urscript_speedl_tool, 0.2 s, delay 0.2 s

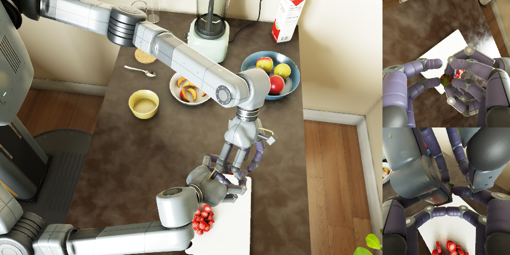R 141 942 410, 60 56 57, 69 0 -73, 21, tips 22 -19 156, 22 22 156, -22 8 151, -22 -8 151. L 165 910 400, -1 85 -52, -67 -39 -63, 15, tips 22 17 154, 22 -17 154, -22 -21 156, -22 21 156. Camera 1068, 2 86 52, 100 -2 0

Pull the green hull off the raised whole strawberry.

speedl(in_tool([0.000, 0.000, 0.000, 0.00, 0.00, 0.00]), a=5) # right
rq_move(249) # right
set_thumb([0.000, 0.000, 0.000]) # right
set_index([0.000, 0.000, 0.000]) # right
set_middle([0.000, -0.011, 0.000]) # right
set_ring([0.000, 0.012, 0.001]) # right
speedl(in_tool([0.008, -0.004, -0.019, 0.00, 0.00, 0.00]), a=5) # left
rq_move(230) # left
set_thumb([0.000, 0.000, 0.000]) # left
set_index([0.000, 0.000, 0.000]) # left
set_middle([0.000, 0.000, 0.000]) # left
set_ring([0.000, 0.000, 0.000]) # left
